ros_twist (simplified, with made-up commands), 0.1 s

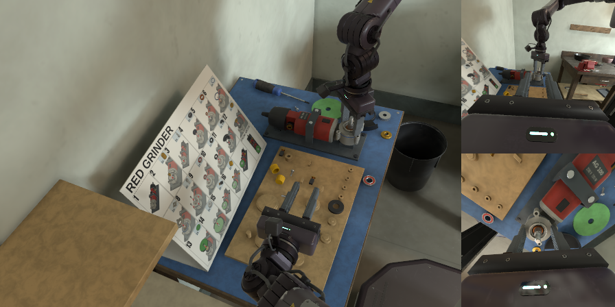R 397 -194 84, 0 0 -100, 70 -71 0, 50. L 411 149 213, 0 -100 0, -100 0 0, 30. Base. Camera 268 613 898, 36 -55 -75, -90 -43 -12

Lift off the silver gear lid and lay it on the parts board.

right_twist: {linear: {x: 0.000, y: 0.006, z: -0.002}, angular: {x: 0.00, y: -0.03, z: 0.01}}
right_gripper: {position: 0.010}
left_twist: {linear: {x: 0.000, y: 0.000, z: 0.000}, angular: {x: 0.00, y: 0.00, z: 0.00}}
left_gripper: {position: 0.030}
cmd_vel: {linear: {x: 0.000, y: 0.000}, angular: {z: 0.00}}
